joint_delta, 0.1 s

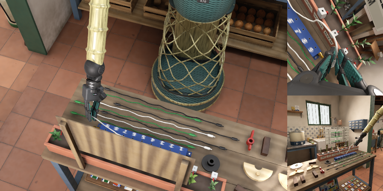R joints 135 19 -4 97 9 -1 116, 890 -424 957, 58 -2 -81, 47 -81 36, 11. Torso joints 643. Base. Camera 1556 -59 2308, -51 -10 -85, -18 98 0

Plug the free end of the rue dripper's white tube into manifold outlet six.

R513509528538522594535489 B500500500
